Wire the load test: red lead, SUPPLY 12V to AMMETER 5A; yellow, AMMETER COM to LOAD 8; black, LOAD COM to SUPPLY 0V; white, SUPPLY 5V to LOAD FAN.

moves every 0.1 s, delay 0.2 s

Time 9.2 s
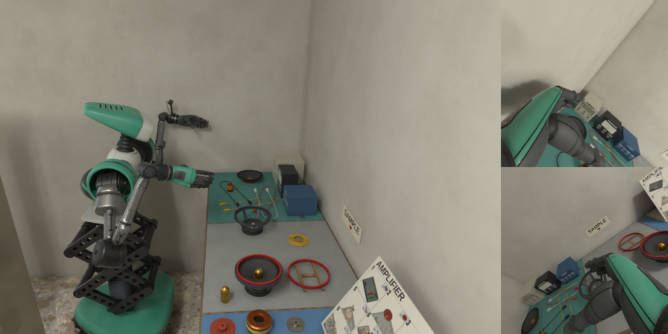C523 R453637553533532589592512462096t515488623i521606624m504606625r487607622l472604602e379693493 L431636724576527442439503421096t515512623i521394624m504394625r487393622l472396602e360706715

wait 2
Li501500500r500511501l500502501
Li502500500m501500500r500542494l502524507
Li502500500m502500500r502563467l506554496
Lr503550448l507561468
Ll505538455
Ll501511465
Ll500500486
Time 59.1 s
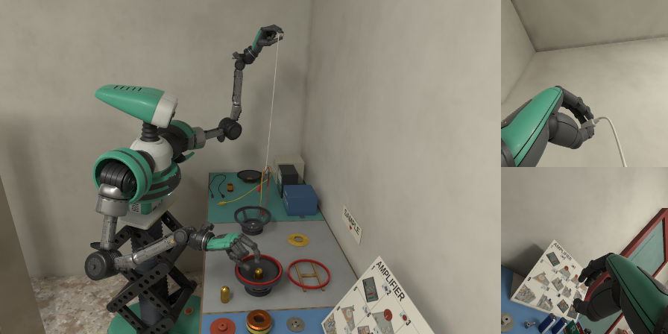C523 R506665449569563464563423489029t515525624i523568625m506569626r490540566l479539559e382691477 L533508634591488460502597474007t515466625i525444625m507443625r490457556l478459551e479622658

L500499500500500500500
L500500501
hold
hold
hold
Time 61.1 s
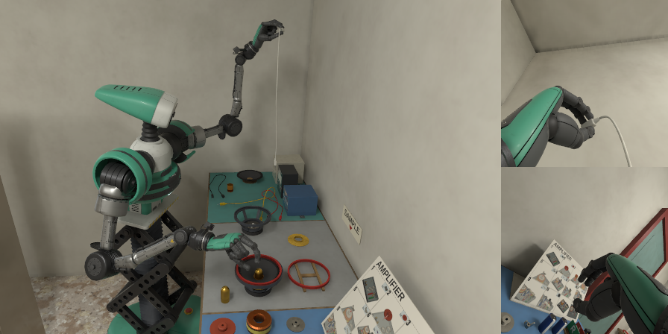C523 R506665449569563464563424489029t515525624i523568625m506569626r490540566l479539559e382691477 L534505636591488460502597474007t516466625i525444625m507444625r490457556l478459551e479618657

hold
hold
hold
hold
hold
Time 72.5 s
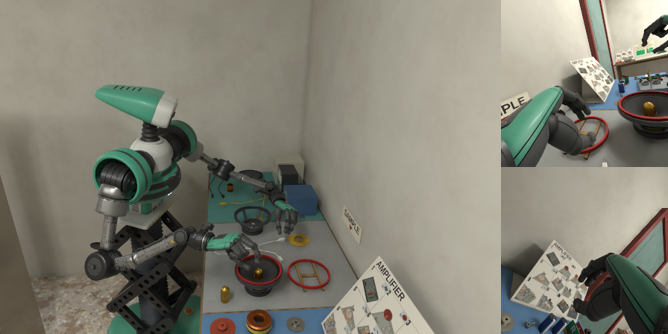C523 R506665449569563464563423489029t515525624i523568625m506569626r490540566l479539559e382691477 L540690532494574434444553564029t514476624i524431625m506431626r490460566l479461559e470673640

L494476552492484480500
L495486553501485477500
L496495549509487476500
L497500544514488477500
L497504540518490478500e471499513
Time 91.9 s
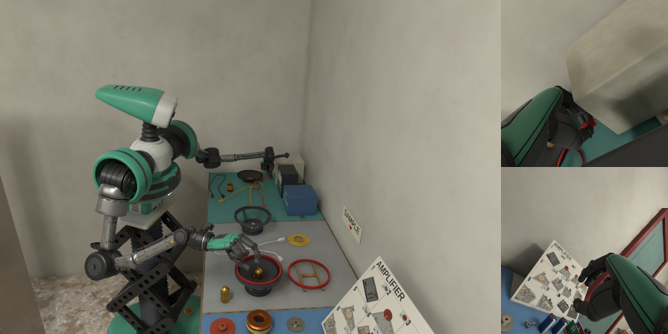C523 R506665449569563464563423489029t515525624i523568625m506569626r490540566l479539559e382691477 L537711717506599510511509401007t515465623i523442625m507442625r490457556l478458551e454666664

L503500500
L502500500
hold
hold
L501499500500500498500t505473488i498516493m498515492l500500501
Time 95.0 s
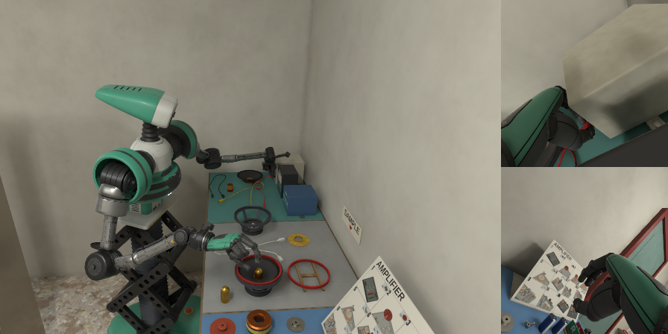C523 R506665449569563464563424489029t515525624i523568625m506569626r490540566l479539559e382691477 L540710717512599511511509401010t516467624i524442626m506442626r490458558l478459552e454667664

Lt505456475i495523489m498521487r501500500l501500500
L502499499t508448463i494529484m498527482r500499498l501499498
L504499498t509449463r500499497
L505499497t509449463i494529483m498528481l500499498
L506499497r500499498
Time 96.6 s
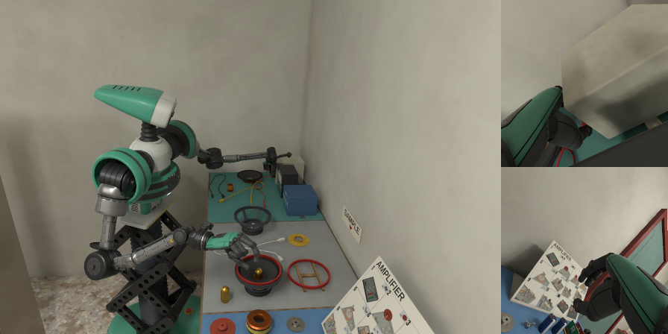C523 R505664449569562464563423489029t515525624i523568625m506569626r490540566l479539559e382691477 L541710717510599511513510401006t513463623i523443626m505442625r490457557l478458551e457666662

hold
L507499497
L503499499
L501499500
L499499500
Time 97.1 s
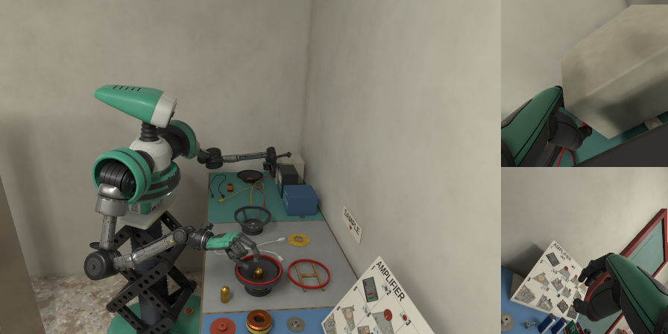C523 R505664449569562464563423489029t515525624i523568625m506569626r490540566l479539559e382691477 L541710717511599511512509401006t513463623i523443625m505443625r490457557l478458551e457666662

L499499499
hold
L500499499
hold
hold
L501499500t504470486i497516493m499515492
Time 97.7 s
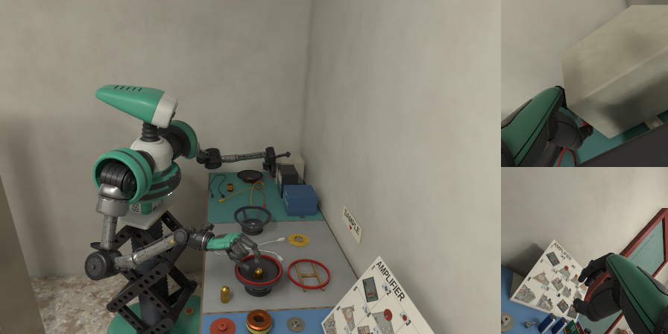C523 R506665449569563464563424489029t515525624i523568625m506569626r490540566l479539559e382691477 L541710717512599510511509401006t515464623i523443625m506443625r490457557l478458551e455666663

L501499500t499500500i500501500m500501500
L501499500t500501500i500499500m501499500
Lt501501500i500498500m502498500
Lt501500499i500498499m500498499
L500498500t500501499i500498499m500498499
L498491500t500505500i500494500m500494500r500501502l500501501
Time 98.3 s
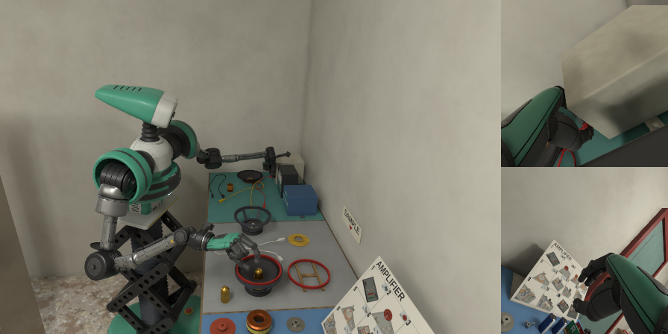C523 R506665449569563464563423489029t515525624i523568625m506569626r490540566l479539559e382691477 L541710718512599510511509401011t514467624i523441626m506441626r490457557l478458551e455666663

L495482500i500495500m501495500r500502506l501503503e493495508
L493476499500503501500t501503501r500501505l501502506e489493512
L492475496500507501500r500501502l500500504
L492478489500512502500r500500502l500501503
L491483480500517502500t500499500r500500502l500500502
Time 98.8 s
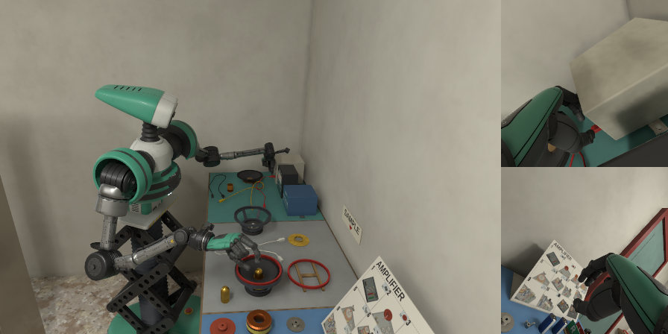C523 R506665449569563464563424489029t515525624i523568625m506569626r490540566l479539559e382692477 L539703717512599510508509401022t515472624i523435625m506435625r490459562l479461556e452665666

L491490472500522503500r500500502
L491497466500525503500r500500502l500500502
L492502462500527503500
L492505459500528503500r500500502
L493507458500529502500r500501501
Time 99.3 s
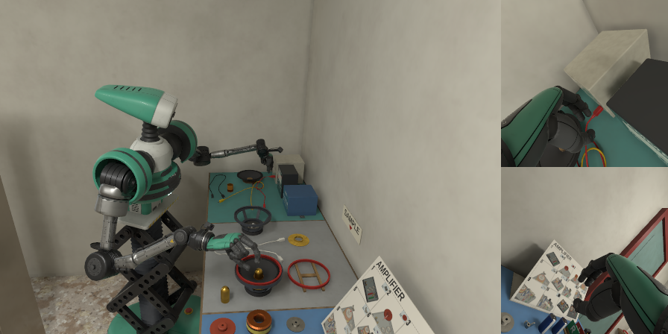C523 R506665449569563464563423489029t515525624i523568625m506569626r490540566l479539559e382692477 L535697704510599507472510405021t515471624i523435625m506435625r490459564l478461559e439666671

L493508459499529502500r500501501e473503501
L493509459499529502500
L494509459499529502500
L494510458499530501500
L494510459499530501500
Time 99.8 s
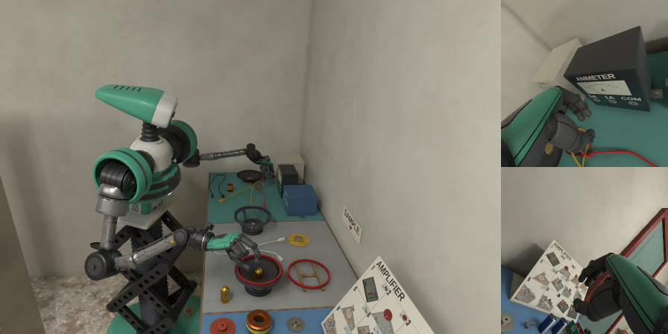C523 R506665449569563464563423489029t515525624i523568625m506569626r490540566l479539559e382691477 L531701681508600503427508432021t515471624i523435625m506435625r490460566l478461560e425669672

L494509459499529501500
L494509460499528500500e490493505
L495508462498526500500
L495507466498524500500
L496504470498521500500
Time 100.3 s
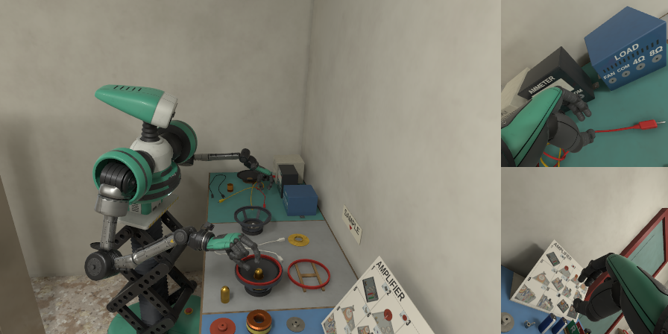C523 R506665449569563464563424489029t515525624i523568625m506569626r490540566l479539559e382692477 L528706660507600498403506477021t515471624i523435625m506435625r490460566l478461560e417668673

L496504475499518500500
L497502485499511500500
hold
hold
hold
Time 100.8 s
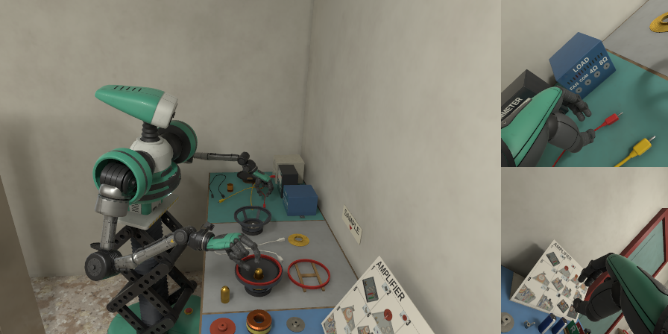C523 R506665449569563464563423489029t515525624i523568625m506569626r490540566l479539559e382692477 L525708647505600495400505507021t515471624i523435625m506435625r490460566l478461560e417665675

L502506491500499500500
L503512482
L503515479500499500500
L502516483500498500500
L501516489
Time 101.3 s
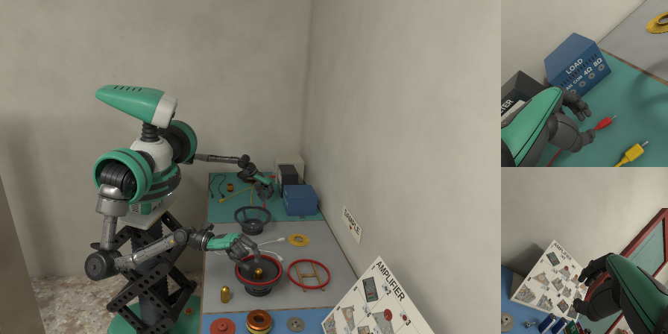C523 R506665449569563464563424489029t515525624i523568625m506569626r490540566l479539559e382692477 L526712643505600495400505506021t515471624i523435625m506435625r490460566l478461560e418666674

L500516495
L500514499
L500511500
L500506500
hold
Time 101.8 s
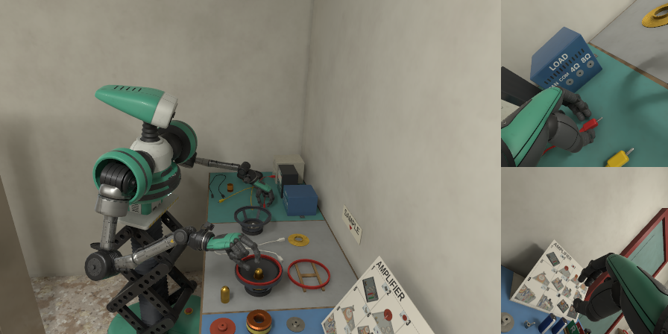C523 R506665449569563464563424489029t515525624i523568625m506569626r490540566l479539559e382692477 L527719639505600495400505505021t515471624i523435625m506435625r490460566l478461560e419669672

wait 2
Lt500496500i500504500m500504500
hold
L500502500i500504500m500504500
Lt500495500i500504500m500505500
Li500504500
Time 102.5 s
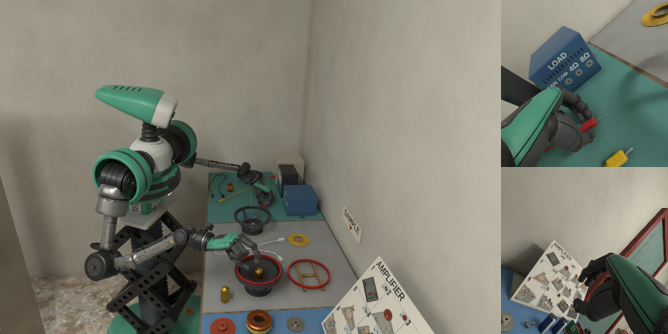C523 R505665449569563464563423489029t515525624i523568625m506569626r490540566l479539559e382692477 L527720639505600495400505505019t515471624i523437625m506437625r490460566l478461560e419670671

Lt501494500i500504500m500505500
Lt501493499i500504500m500505500
Lt501494499i500505500m500505500
Li500501500m500501500
Lt502485496i499504498m499504497r500500499l501500499
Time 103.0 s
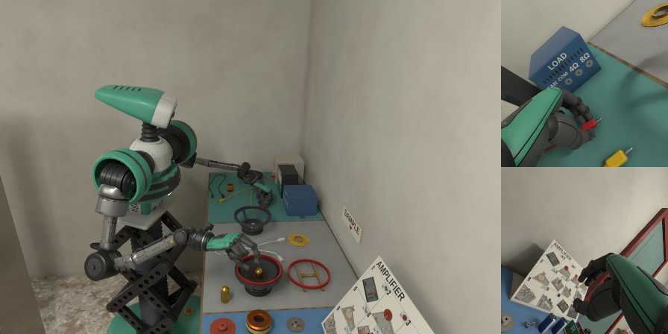C523 R505665449569563464563423489029t515525624i523568625m506569626r490540566l479539559e382692477 L526720639505600495400505505011t514469625i524443625m506444626r490460566l478461560e419670671

Lt503475491i498508496m499508495r500500497l501500497
Lt504470488i498511495m499512493
Lt503471489r500500497l501500497
Lt503472489i497512495r500500497l501499497
Lr500500497
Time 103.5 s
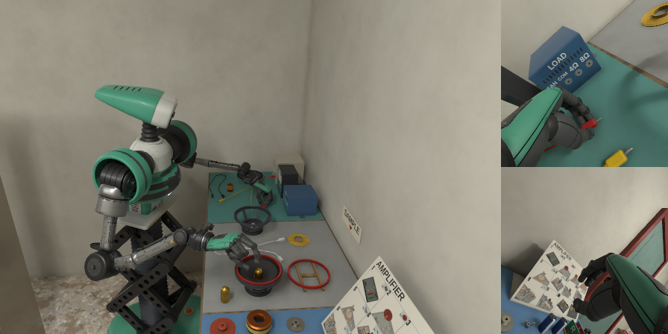C523 R505665449569563464563423489029t515525624i523568625m506569626r490540566l479539559e382692477 L526720639505600495400505505007t515467625i524444625m506445625r490460563l479461557e419670671

Lr500500497l500500498
Lr500500497l500500498
hold
hold
Lr499499498l500499499
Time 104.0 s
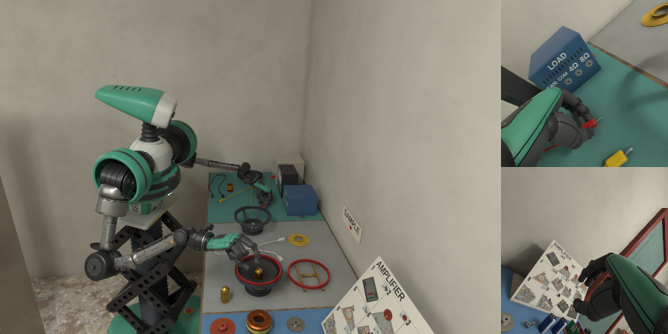C523 R505665449569563464563423489029t515525624i523568625m506569626r490540566l479539559e382692477 L526720639505600495400505505007t515467625i523444625m506445625r490460560l479461554e419670671

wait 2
Lr500498499l500499499
hold
L500497501
L500488501
L500478502500499500500
L499471503500497500500
L497472508499492500500
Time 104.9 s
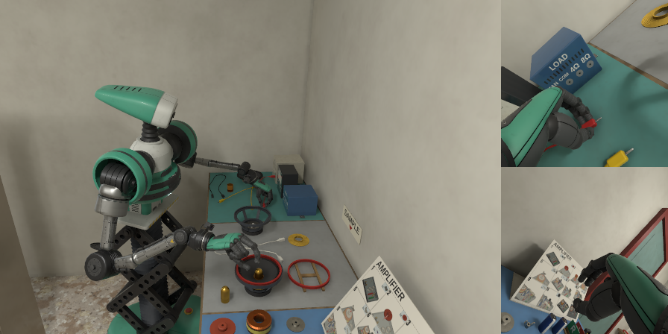C523 R506665449569563464563424489029t515525624i523568625m506569626r490540566l479539559e382692477 L527718639505600495400505505007t514467625i523444625m506445625r490458556l478459551e419669672

L495479513499486501500
L493487519498480501500
L493490522498476501500e493506494
L492493525498474502500t502473489
L491494526497473503500
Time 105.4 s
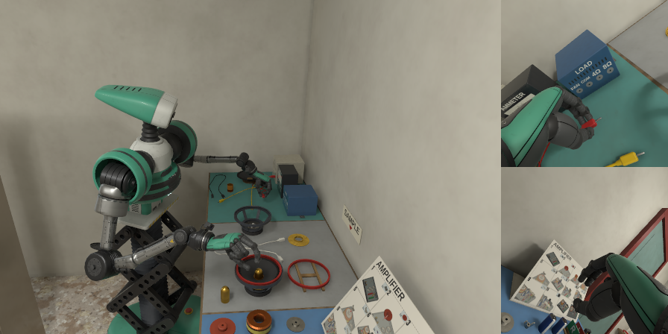C523 R506665449569563464563423489029t515525624i523568625m506569626r490540566l479539559e382692477 L525706644506600494401505486007t514467625i523444625m506445625r490458556l478459551e417670671

L490496526497472503500
L491496526498472502500
L491497527498472502500
L491497527497471503500e507505496
L490498526497471504500e510504498
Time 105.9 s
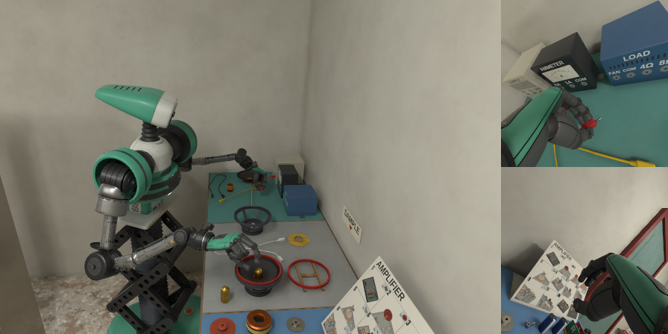C523 R506665449569563464563424489029t515525624i523568625m506569626r490540566l479539559e382691477 L520703657506599491420500441007t514467625i523444625m506444625r490458556l478459551e415674667

L491498526498472504500e511504498
L491499527498472504500e512504497
L491499527497472503500e513503497
L491499525497473503500
L492500523498475504500
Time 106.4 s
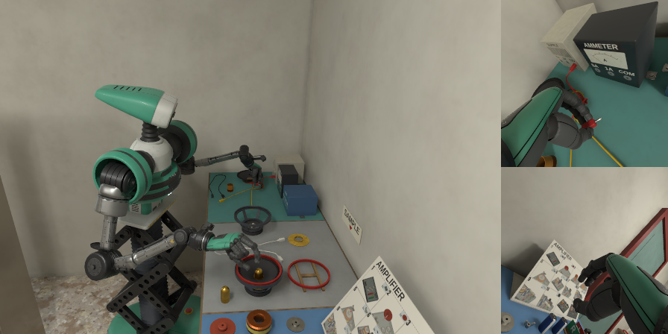C523 R506665449569563464563423489029t515525624i523568625m506569626r490540566l479539559e382691477 L515702671506599489460492409007t514467625i523444625m506444625r490458556l478459551e420677665

L493499521498478504500
L494500519498480503500
L495500514499486502500
L497500507500493501500
hold
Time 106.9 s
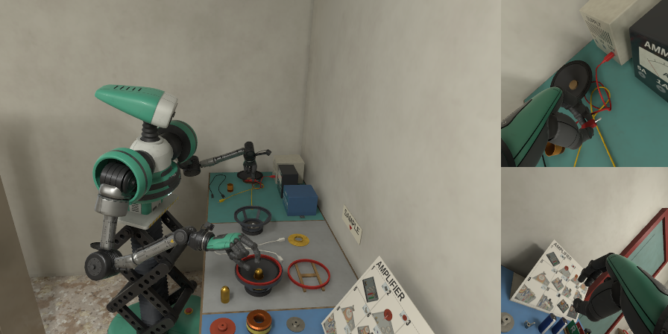C523 R506665449569563464563424489029t515525624i523568625m506569626r490540566l479539559e382691477 L512702682506599487499487401007t514467625i523444625m506444625r490458556l478459551e427678664

hold
hold
L512504505
L524509510
L530512513
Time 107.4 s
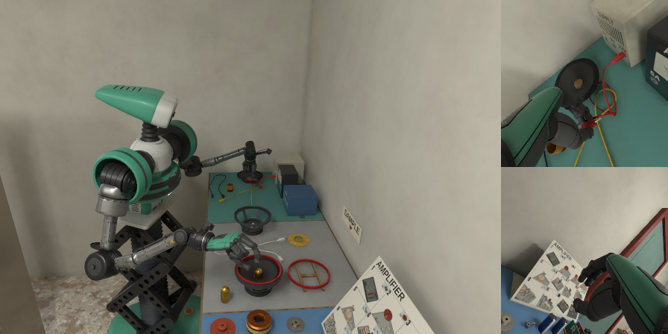C523 R506665449569563464563423489029t515525624i523568625m506569626r490540566l479539559e382691477 L511702685507599487509486401007t514467625i523444625m506444625r490458556l478459551e428678664

L531513512500500499500
L530511511t504472489m499512494e523492501
L528509508
L525507506
L521506503
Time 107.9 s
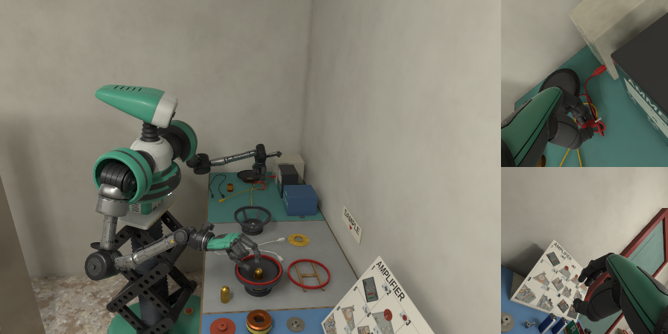C523 R506665449569563464563424489029t515525624i523568625m506569626r490540566l479539559e382692477 L525708691507599487509486401007t514467625i523444625m506444625r490458556l478459551e440675664

L513503501
hold
L500500500500500499500
hold
hold
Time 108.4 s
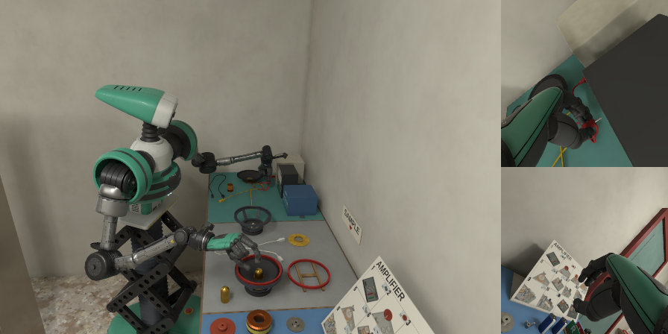C523 R506665449569563464563424489029t515525624i523568625m506569626r490540566l479539559e382692477 L533710693507599487509486401007t514467625i523444625m506444625r490458556l478459551e447672663

L505501500500502499500
L510502500500503499500
L512502500
L510501501
L508501501
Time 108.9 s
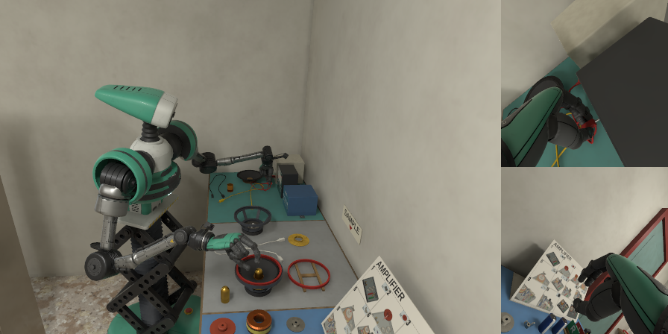C523 R506665449569563464563423489029t515525624i523568625m506569626r490540566l479539559e382692477 L535711693508599486507486401007t514467625i523444625m506444625r490458556l478459551e448672662

L506501501
L506500500
L505500500
L506500500
L506500500
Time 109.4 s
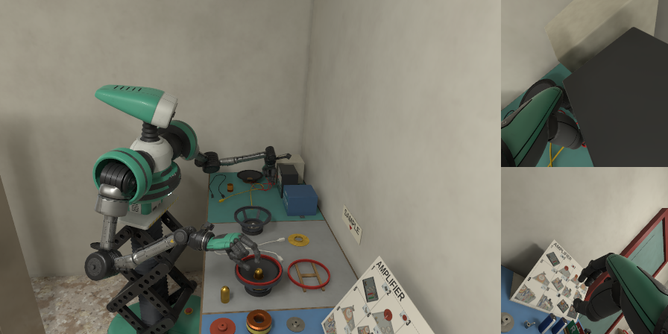C523 R506665449569563464563423489029t515525624i523568625m506569626r490540566l479539559e382692477 L539711693508599486506486401007t514467625i523444625m506444625r490458556l478459551e452671661

hold
hold
hold
L502500500500500497500t506459478i497519491m499519489
L503500500501500496500t510446462i495527485m498527483
L505500499501500497500t511445460i494528484m498527481
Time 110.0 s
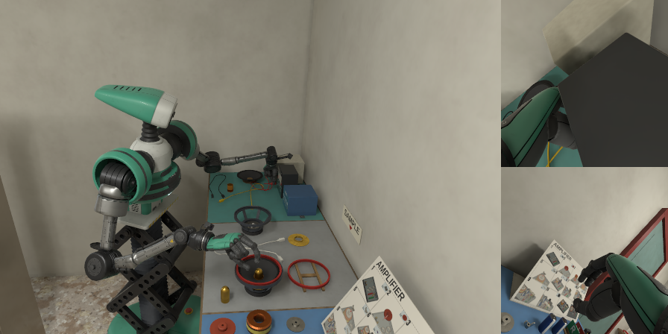C523 R506665449569563464563423489029t515525624i523568625m506569626r490540566l479539559e382692477 L541711693508599486506486401007t514466625i523444625m506444625r490458556l478459551e454670660

L507499498m498528481
L508499498r500499500
L508499497
L509499496
L510499496
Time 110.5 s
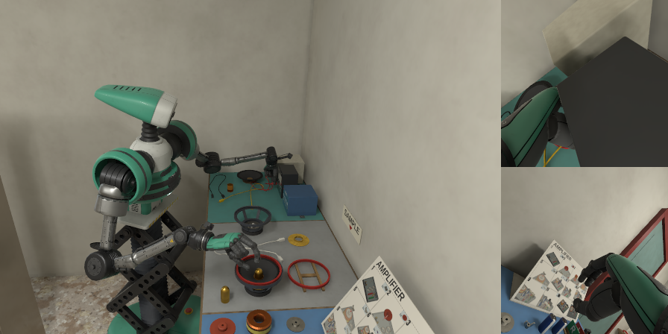C523 R505665449569563464563423489029t515525624i523568625m506569626r490540566l479539559e382692477 L543711693511599488506487401006t514465624i524444625m506444625r490457556l478459551e454671660

hold
hold
hold
L510499495
L511499494
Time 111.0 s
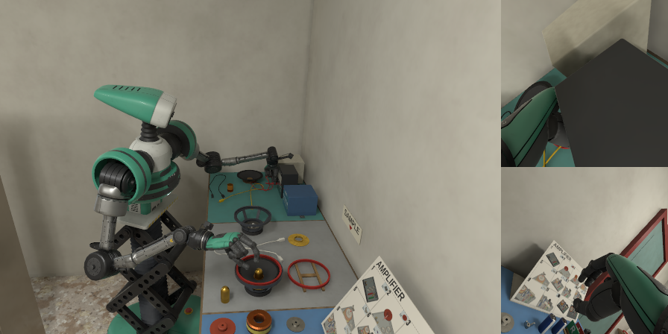C523 R505664449569562464563423489029t515525624i523568625m506569626r490540566l479539559e382692477 L543711693511599488507487401006t513465624i524444625m506444625r490457556l478459551e456670659

L510499494499501498500
hold
hold
L504500498t509451467i495526486m498525484r500500499l500499499
L499500500t507456474i496523489m498522487r499499498
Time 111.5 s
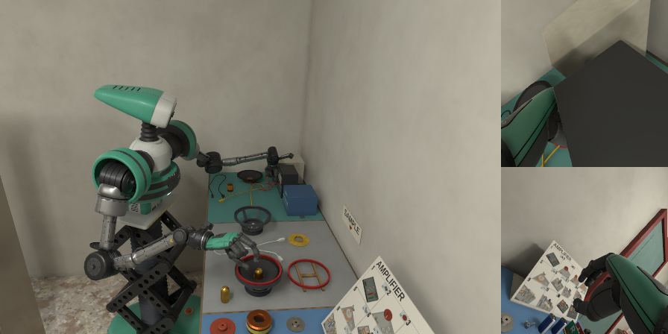C523 R505664449569562464563423489029t515525624i523568625m506569626r490540566l479539559e382692477 L544711693511599487508487401006t514465624i523443625m506444625r490457556l478459551e456670659

L499501501t506462481i497519492m499518490l500499498
L499501500t504469486i498515493m499515492r500499498l500499498
L498500499500500498500t502477492i497511496m500511495r500499498
L497500499t499484495i496507497m500507497
L496500499500500499500t498490497i498505498m499504498r500499500l500500501
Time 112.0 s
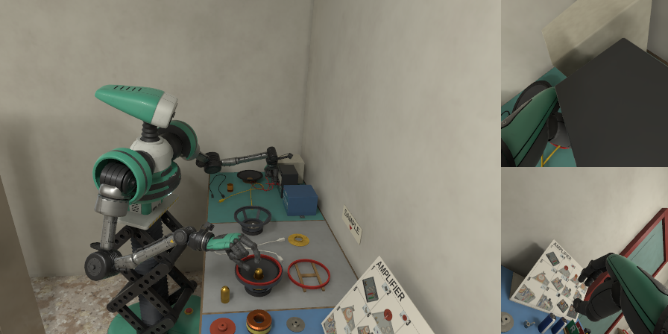C523 R505665449569563464563423489029t515525624i523568625m506569626r490540566l479539559e382692477 L543711693512598487507486401007t517466624i526444625m505444625r490456554l478457549e454671660

Lt498491498i499504499r500500501l501501502
Lt497492498i499504499m500504499r500501503l501502503
Lt497493498m500504499r500502503l501502503
Lt497494498i500504499m500503499r500502504l501501503
Li500503499r500501503l501501503
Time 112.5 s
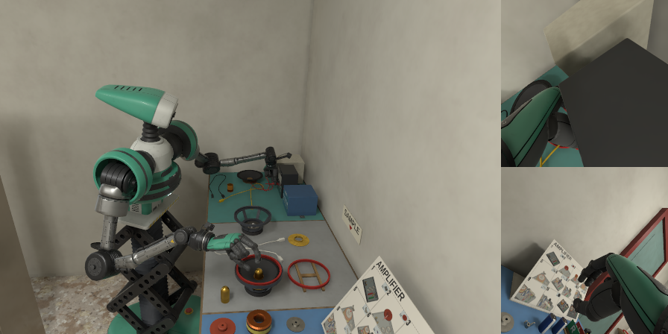C523 R506665449569563464563424489029t515525624i523568625m506569626r490540566l479539559e382692477 L543711693515598487506486401009t516466625i524442626m506443626r490456555l478458550e452672660

Lt498489496i499505498m500505497r500501503l501501503
L499500500t500471488i497514494m499514493
L500500499t504454473i495523488m498523486
L502499498t508446460i493529484m497528481r500499498l500499498
L504499497
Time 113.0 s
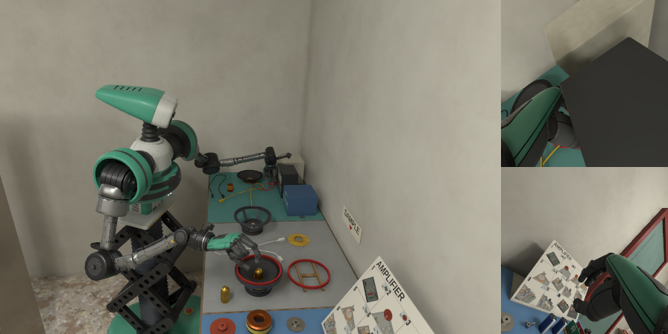C523 R506665449569563464563424489029t515525624i523568625m506569626r490540566l479539559e382692477 L542711693515598487507486401008t516466625i524443626m506443626r490459560l479460555e452672660

L505498497i494529484m497528481r500499497
L507498497500501499500t509448462m497529481r500499497l500499498
L509499496i493530483
L510499496
Lt510448461
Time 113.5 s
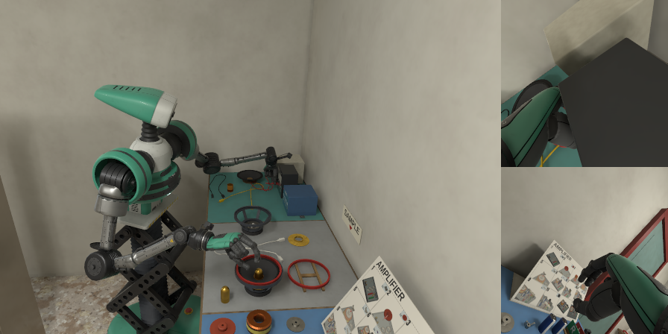C523 R505664449569563464563423489029t515525624i523568625m506569626r490540566l479539559e382692477 L543711693514598487507486401006t515464624i524443626m507443625r490458558l478459553e454672659

hold
hold
L510498496
L511498496
hold
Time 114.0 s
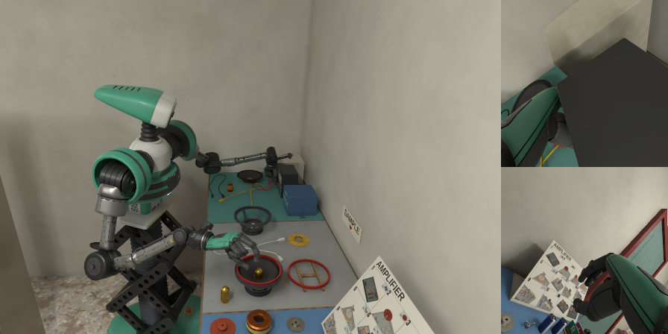C523 R505664449569562464563423489029t515525624i523568625m506569626r490540566l479539559e382692477 L543711693513598488507487401006t514463624i524442626m506443626r490457556l478458551e455671659

hold
L507499498
L503499500e496498504
L500500500e494499505
L499500500
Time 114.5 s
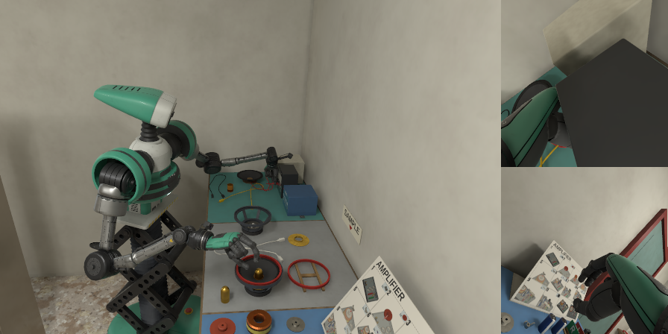C523 R505664449569562464563423489029t515525624i523568625m506569626r490540566l479539559e382692477 L543711693513598488508487401006t513463624i524442626m506443626r490457556l478458551e455671659

L499500499
L499500499
hold
hold
L501500500t506457474i495523488m498523486
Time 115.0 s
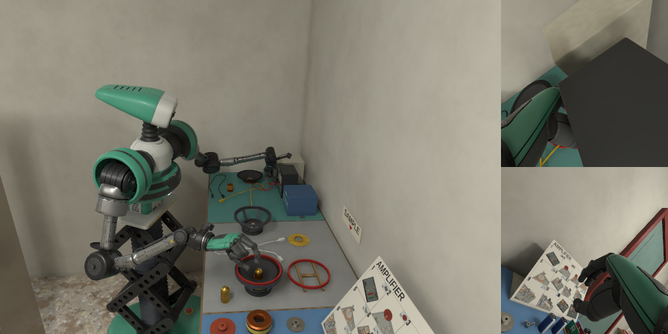C523 R506665449569563464563424489029t515525624i523568625m506569626r490540566l479539559e382691477 L543711693515598487506486401006t515464624i524443626m506443626r490457556l478458551e452671661

L502500500t501484494i498508497m499508496
Lt500501500i500499500m500499500
Li500499500m500499500
Lt500501500i500498500m500499500
L500498500t501501500i500498500m500498500
L498491500t501504500i500495500m500495500r500501501l500501501
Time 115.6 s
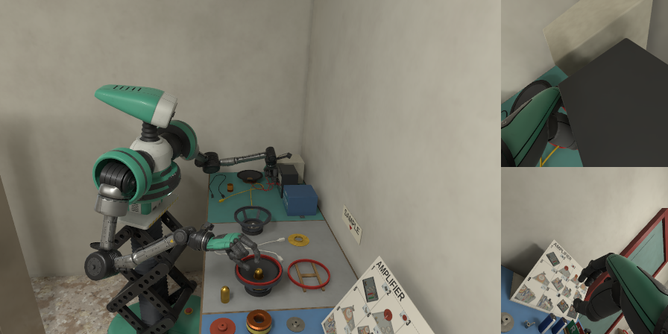C523 R506665449569563464563423489029t515525624i523568625m506569626r490540566l479539559e382691477 L543711693515598487506486401010t515466624i524441626m506441626r490457556l478458551e453671660

L495482500t500506500i500494500m500493499r500502504l500500503
L493477499501503500500t500504500i500496500m500496499l501502505
L492476499501507500500i500499500r500501507l500501503
L488479497502512499500
L484484495503517499500t500499500r500500504l500500502
